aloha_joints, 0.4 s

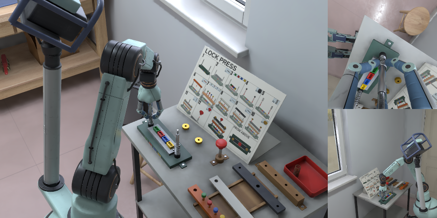R joints -38 13 109 -10 51 49, 340 258 878, 0 -2 -100, 100 -9 0, 16, tips 0 -15 146, 14 8 147, -15 8 146. Torso joints 149. Base. Camera -353 -783 1990, 45 61 -65, 81 -59 0
[-0.655, 0.225, 1.901, -0.181, 0.882, 0.850, 0.12, 0.000, -0.015, 0.146, 0.014, 0.008, 0.147, -0.015, 0.008, 0.146, 0.149, 0.000, 0.000, 0.000]

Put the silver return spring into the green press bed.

[-0.659, 0.201, 1.885, -0.175, 0.922, 0.845, 0.39, 0.000, -0.040, 0.146, 0.035, 0.020, 0.147, -0.036, 0.021, 0.146, 0.149, 0.000, 0.000, 0.000]
